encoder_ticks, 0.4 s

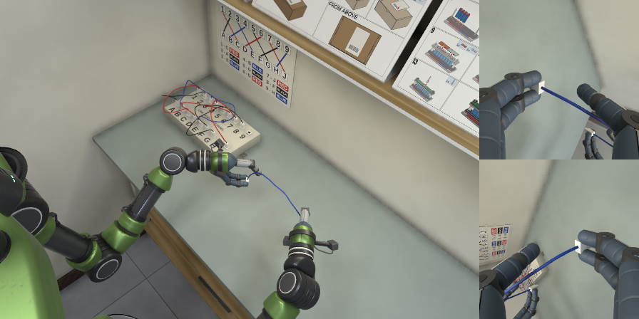R joints 3 9 117 60 -52 125, 655 -115 213, 68 42 -60, -38 -50 -78, 43, tips 0 -31 146, 12 29 146, -12 29 147. L joints 3 11 116 57 -55 129, 658 117 206, 64 -41 -65, 43 -51 74, 40, tips 0 29 145, 12 -28 146, -12 -28 147. Torso joints 544. Base. Camera 106 -469 1218, 43 49 -76, 75 -66 0
2086,2149,3382,2729,1454,3472,43,0,-31,146,12,29,146,-12,29,147,2087,2169,3370,2694,1419,3519,40,0,29,145,12,-28,146,-12,-28,147,544,0,0,2048

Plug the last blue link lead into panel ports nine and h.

2071,2060,3350,3055,1799,3133,43,0,-31,146,12,30,146,-12,29,147,2040,2105,3305,3014,1683,3180,40,0,29,145,12,-28,146,-12,-28,147,544,0,0,2048
